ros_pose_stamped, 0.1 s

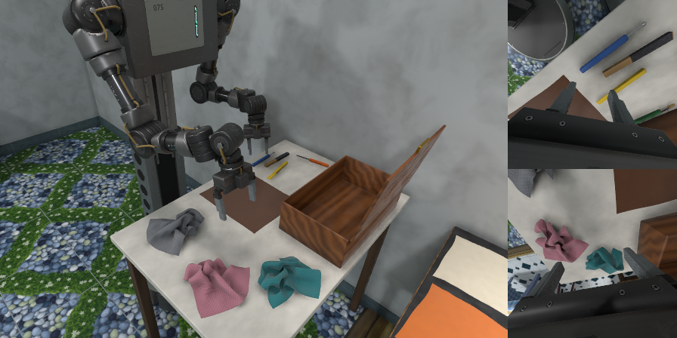R 590 -160 194, 21 0 -98, 0 100 0, 110. L 307 238 84, 15 0 -99, 72 68 10, 59. Base. Camera 1098 -664 822, -55 61 -57, 72 69 4
right_pose: {position: {x: 0.5895, y: -0.1600, z: 0.1938}, orientation: {x: -0.001, y: 0.994, z: -0.002, w: 0.106}}
right_gripper: {position: 0.1100}
left_pose: {position: {x: 0.3066, y: 0.2383, z: 0.0843}, orientation: {x: 0.398, y: 0.914, z: 0.028, w: 0.068}}
left_gripper: {position: 0.0590}
base: {forward: 0.0000, left: 0.0000, turn_left: 0.000}

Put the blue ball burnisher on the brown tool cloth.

right_pose: {position: {x: 0.5894, y: -0.1594, z: 0.1940}, orientation: {x: -0.001, y: 0.994, z: -0.001, w: 0.106}}
left_pose: {position: {x: 0.3055, y: 0.2386, z: 0.0842}, orientation: {x: 0.398, y: 0.914, z: 0.028, w: 0.068}}
left_gripper: {position: 0.0540}
base: {forward: 0.0000, left: 0.0000, turn_left: 0.001}
